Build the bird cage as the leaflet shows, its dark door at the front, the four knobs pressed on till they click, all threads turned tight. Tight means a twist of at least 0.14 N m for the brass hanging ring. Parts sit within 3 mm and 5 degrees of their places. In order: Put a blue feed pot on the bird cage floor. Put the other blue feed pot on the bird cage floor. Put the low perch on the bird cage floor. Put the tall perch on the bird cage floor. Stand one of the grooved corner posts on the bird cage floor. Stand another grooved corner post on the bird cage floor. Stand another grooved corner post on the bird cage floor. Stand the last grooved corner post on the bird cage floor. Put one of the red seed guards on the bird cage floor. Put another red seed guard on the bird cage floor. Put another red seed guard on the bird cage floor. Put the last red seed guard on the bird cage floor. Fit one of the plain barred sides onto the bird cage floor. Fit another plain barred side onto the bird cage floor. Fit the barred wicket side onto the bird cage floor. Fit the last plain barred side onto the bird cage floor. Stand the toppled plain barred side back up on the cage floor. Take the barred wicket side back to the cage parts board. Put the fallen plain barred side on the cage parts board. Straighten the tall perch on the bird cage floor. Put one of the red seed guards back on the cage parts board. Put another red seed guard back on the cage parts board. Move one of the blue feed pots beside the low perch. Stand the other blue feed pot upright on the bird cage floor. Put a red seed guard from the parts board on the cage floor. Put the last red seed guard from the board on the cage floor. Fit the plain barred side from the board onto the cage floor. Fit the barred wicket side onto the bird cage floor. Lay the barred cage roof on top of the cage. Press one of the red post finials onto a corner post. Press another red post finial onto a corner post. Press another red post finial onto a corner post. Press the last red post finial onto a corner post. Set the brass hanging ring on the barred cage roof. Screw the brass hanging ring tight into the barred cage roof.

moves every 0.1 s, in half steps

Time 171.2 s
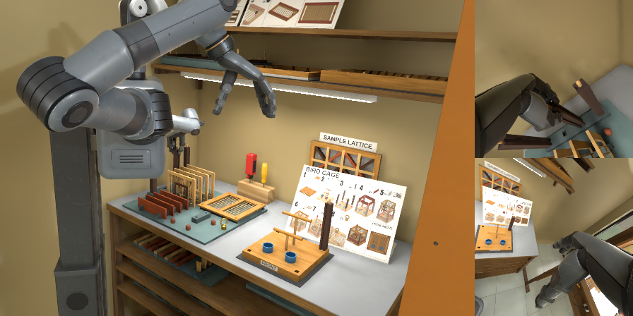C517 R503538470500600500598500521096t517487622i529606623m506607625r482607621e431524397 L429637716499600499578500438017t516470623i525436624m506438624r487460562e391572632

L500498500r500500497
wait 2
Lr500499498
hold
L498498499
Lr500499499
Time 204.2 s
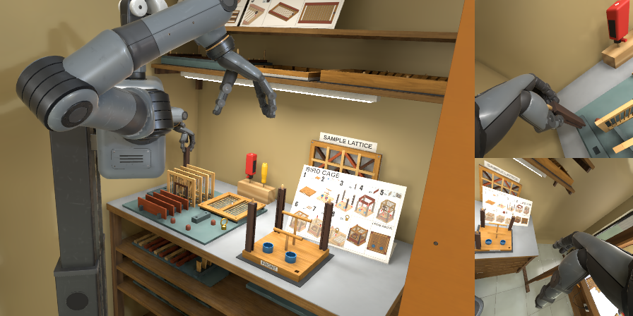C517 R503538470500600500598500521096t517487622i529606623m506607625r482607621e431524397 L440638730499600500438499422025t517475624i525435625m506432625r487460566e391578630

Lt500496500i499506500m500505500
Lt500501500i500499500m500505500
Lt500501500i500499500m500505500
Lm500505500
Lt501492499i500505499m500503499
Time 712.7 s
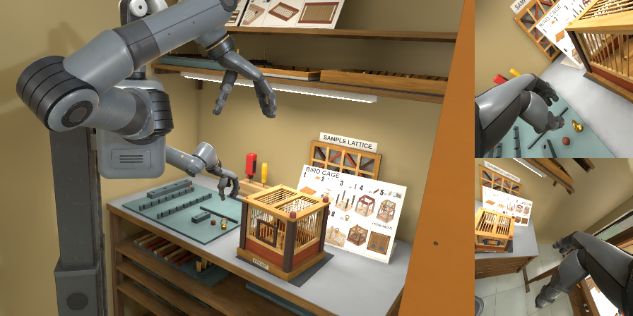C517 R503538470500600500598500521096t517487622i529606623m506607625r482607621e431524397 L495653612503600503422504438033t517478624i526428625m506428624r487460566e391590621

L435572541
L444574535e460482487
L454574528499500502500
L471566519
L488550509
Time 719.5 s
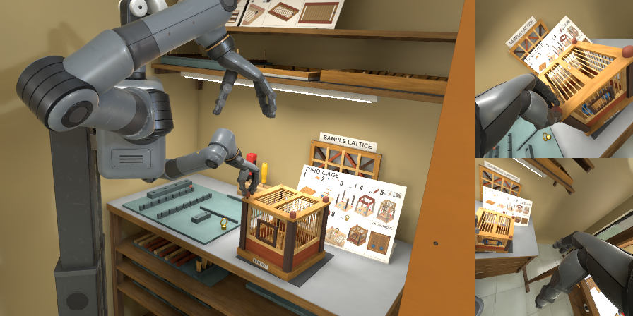C517 R503538469500600500598500521096t517487622i529606623m506607625r482607621e431524397 L514627566503600502422503437011t516468624i525440625m506440624r486458557e424618591

hold
L500502500
hold
hold
Lt502481494i499512496m500508497
L500500500t504471488i499517493m500512494
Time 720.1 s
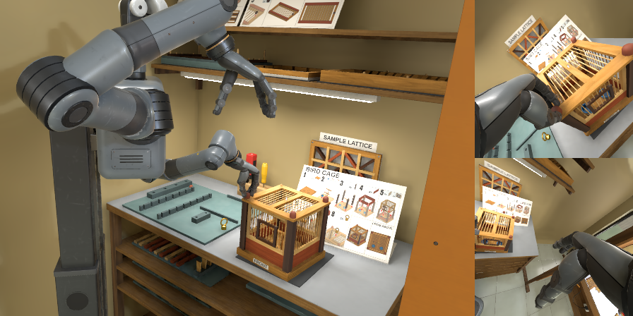C517 R503538469500600500598500521096t517487622i529606623m506607625r482607621e431524397 L514628566503600502422503437011t516468624i525441625m506440624r486458557e423618591

L500508500t505468486i499518492m500514493
L500518500t505467485i498519492m500515493
L499522502
L499528502
L499528502t506467485
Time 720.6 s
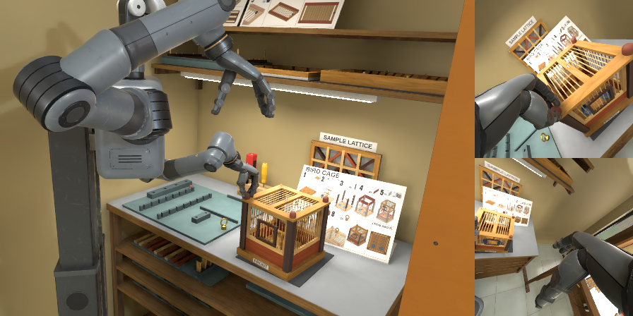C517 R502538469500600500598500521096t517487622i529606623m506607625r482607621e431524397 L514629566505600503422505437010t515467623i525442625m506440624r486458557e422618592

hold
L502518501
L502508501
L500500503
L499494502
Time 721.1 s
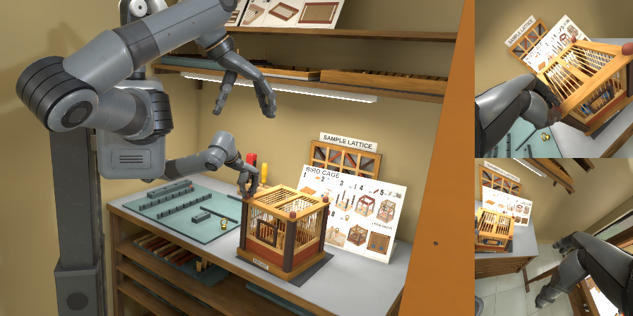C517 R503538469500600500598500521096t517487622i529606623m506607625r482607621e431524397 L514628566503600502422504437009t516467623i525442625m506440624r486458557e423618591

L500492500500500500500
hold
hold
hold
hold
L500504500
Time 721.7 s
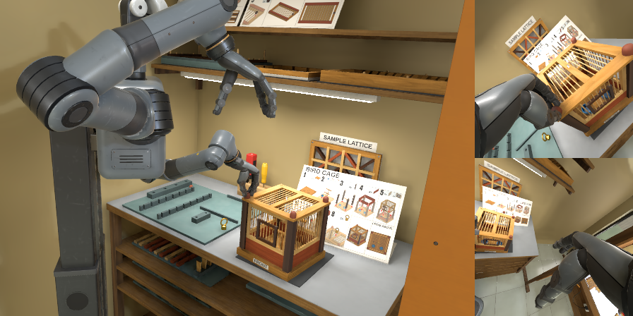C517 R503538469500600500598500521096t517487622i529606623m506607625r482607621e431524397 L514628566503600502422504437009t516466623i525442625m506440625r486458557e423618591

L499510502
L499508502
hold
hold
hold
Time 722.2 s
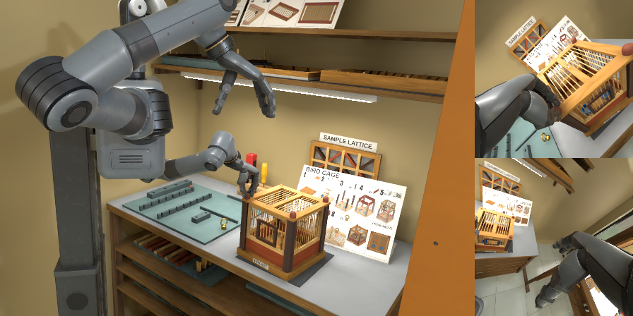C517 R503538469500600500598500521096t517487622i529606623m506607625r482607621e431524397 L514628566504600502422504437009t516466623i525442625m506440625r486458557e422618591

Lt502483494i499509497m500508496
Lt500499500i500501500m500501500
Lt500501500i500499500m500499500
Lt500501500i500499500m500498500
Lt500501500i500498500m500498500
Lt500502500i500497500m500497500
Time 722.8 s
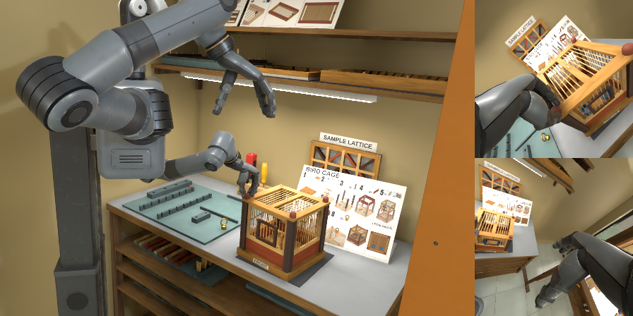C517 R503538469500600500598500521096t517487622i529606623m506607625r482607621e431524397 L514629566503600502422504437015t515469624i525439625m506437625r486458557e422618591

Lt501507499i501490499m500491499r500501504
Lt502511500i501487499m500489500r500502506
Lt501508500i501491500m500493500r500502507
Lt501503500i500497500m500498500r500501505
Li500501500m500501500r500500504
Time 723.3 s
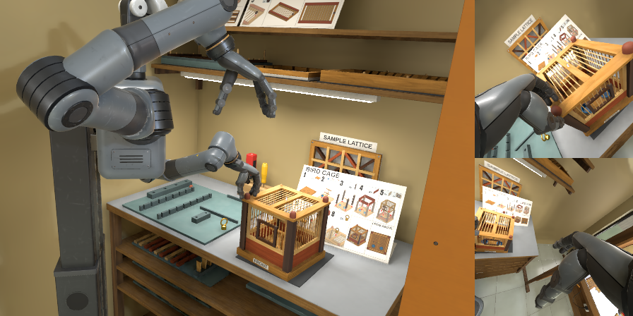C517 R503538469500600500598500521096t517487622i529606623m506607625r482607621e431524397 L514629566503600502422504437035t517479623i526427625m506427625r487460564e422618591

Lt500499500
L500490500
L500470500r500500501e519500502
L496464512500498500500
L492476534501492498500
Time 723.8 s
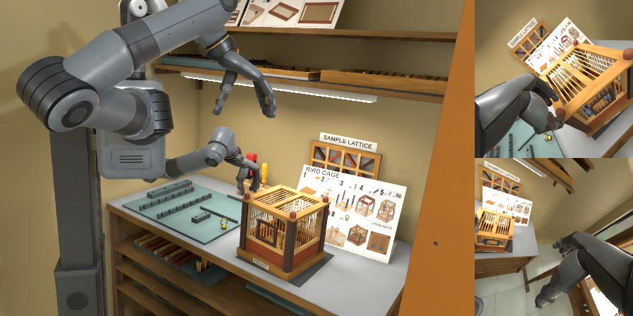C517 R503538469500600500598500521096t517487622i529606623m506607625r482607621e431524397 L514624567503600502423504437033t517478623i526428625m506428625r487460566e424618592

L489500559502486497500
L483522580505482496500
L478534591505480496500e439486529
L476540592505480496500e436482529
L476542592506480495500e438480523
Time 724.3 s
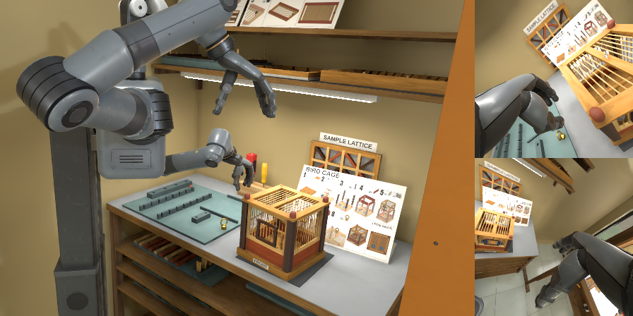C517 R503538470500600500598500521096t517487622i529606623m506607625r482607621e431524397 L509630588505600507434508425033t517478623i526428625m506428625r487460567e411615598

L475542591506482495500e438480519
L472540589505484496500e442478517
L469538589504486498500
L466538589505488496500
L462536589505490496500
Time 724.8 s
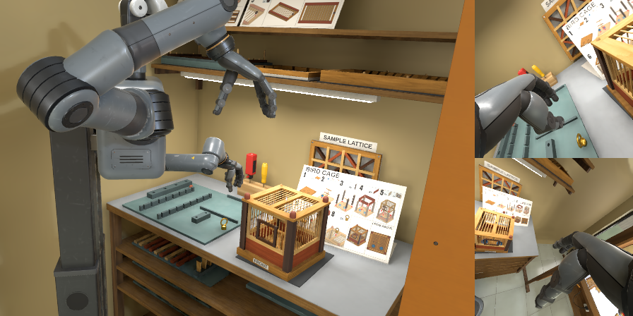C517 R503538469500600500598500521096t517487622i529606623m506607625r482607621e431524397 L501641613507599512446514417033t517478623i526428625m506428625r487460567e396609602

L460534587504490498500e452470511
L458532586504492498500e455468514
L456528587504494498500e456468509
L453526587e460468507
L453524587501498498500e463468510
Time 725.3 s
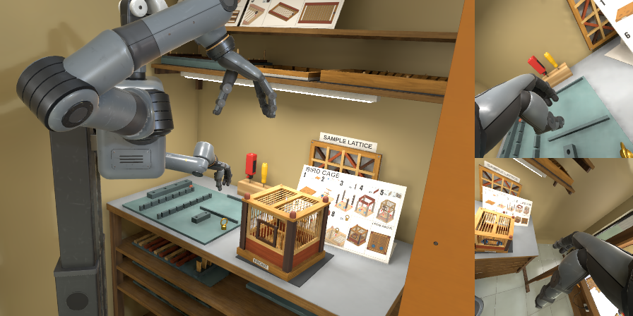C517 R503538469500600500598500521096t517487622i529606623m506607625r482607621e431524397 L490650638508599515451517414033t517478623i526428625m506428625r487460567e383600605

L450524587500496500500e468470509
L450522587e474470511
L453520587e479472512
L453520590500498500500e485474514
L450520590499498502500e490476517
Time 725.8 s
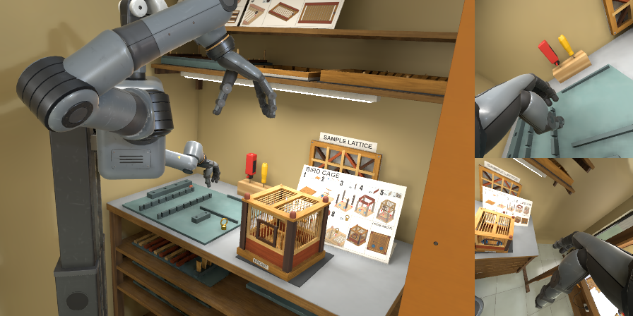C517 R503538469500600500598500521096t517487622i529606623m506607625r482607621e431524397 L476656662507599514453516413033t517478623i526428625m506428625r487460567e377592608

L452518589499498502500e494476521
L453516590497496500500
L455516591496496502500
L455516591496496502500
L456514592496494502500
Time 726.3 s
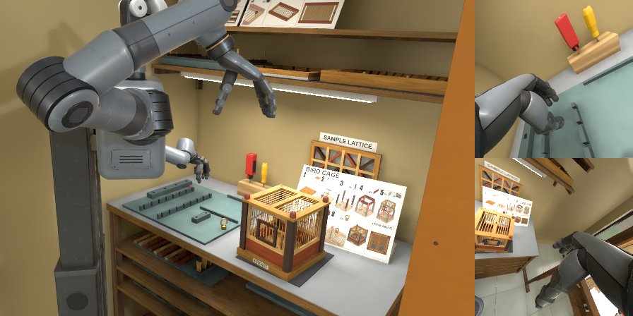C517 R503538469500600500598500521096t517487622i529606623m506607625r482607621e431524397 L463661687505599511455512411033t517478623i526428625m506428625r487460567e377586615

L458516591495494504500e526476539
L458520591495494504500e532474544
L459522592495492504500
L461526586495492504500
L467534575495492504500
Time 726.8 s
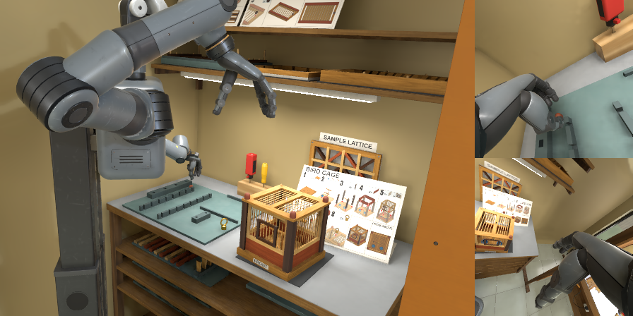C517 R503538470500600500598500521096t517487622i529606623m506607625r482607621e431524397 L451667712502600505461505408033t517478623i526428625m506428625r487460567e388580626

L477538551496494502500
L491534523
L496526505
L500512497
L500504497
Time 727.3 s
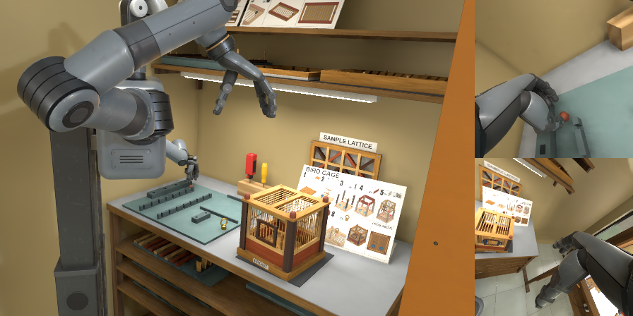C517 R503538470500600500598500521096t517487622i529606623m506607625r482607621e431524397 L448675719501600503463503407033t517478623i526428625m506428625r487460567e396584629

hold
hold
hold
L498520499
L500538497
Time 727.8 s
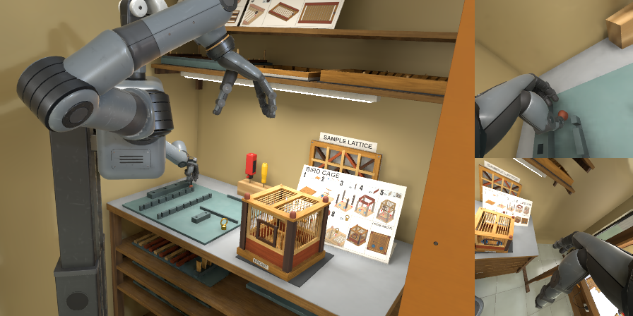C517 R503538469500600500598500521096t517487622i529606623m506607625r482607621e431524397 L448678719501600503463503407033t517478623i526428625m506428625r487460567e397585628

L500540497
L500532500
L500520500
hold
hold
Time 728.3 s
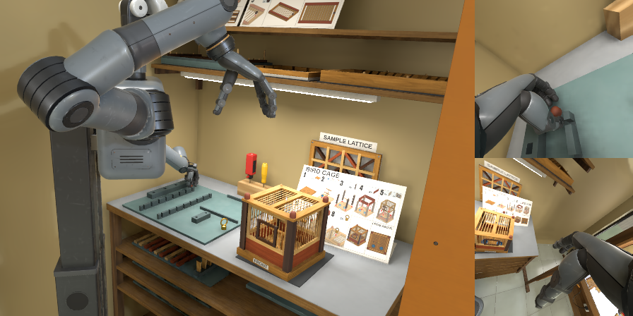C517 R503538470500600500598500521096t517487622i529606623m506607625r482607621e431524397 L448683719501600503463503407033t517478623i526428625m506428625r487460567e402590627

hold
hold
Lt500498500i500502500m500503500
Lt500496500i500505500m500505500
Lt500496500m500505500
Lt500496500i500505500m500505500
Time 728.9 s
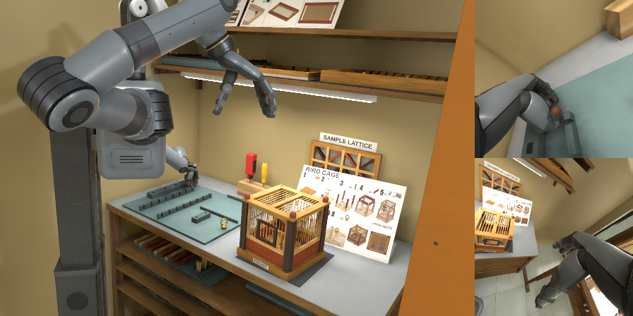C517 R503538470500600500598500521096t517487622i529606623m506607625r482607621e431524397 L448683719501600503463503407026t517475623i525432625m506432625r487460567e402590627

Lt500497500i500505500m500505500
Lt500497500i500505500m500505500
Lt500497500i500505500m500505500
Lt500496500i500505500m500505500
Lt500499500i500505500m500503500
